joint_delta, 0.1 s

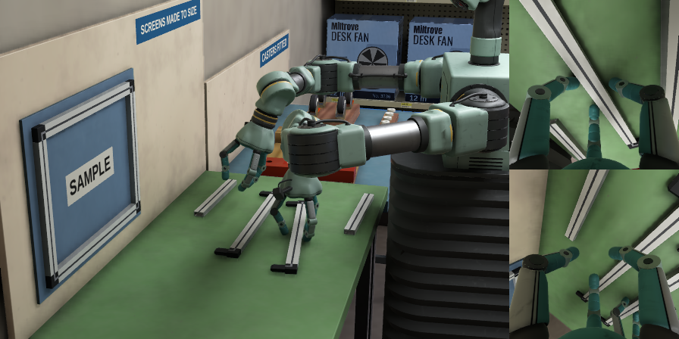R joints 86 16 -85 94 -142 98 55, 576 11 935, 35 15 -92, -93 13 -34, 51, tips 0 -34 146, 29 17 146, -29 16 147. L joints 88 34 -99 120 -127 99 58, 414 127 865, 0 0 -100, 100 5 0, 51, tips 0 34 146, 29 -17 147, -29 -17 147. Torso joints 333. Base. Camera 241 1811 1581, 15 -93 -32, -99 -16 0

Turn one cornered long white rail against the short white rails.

R500500500498501500499501t500500500i500501500m500500500 L498500499499499498500488t500492500i493504500m508504500 B500500500
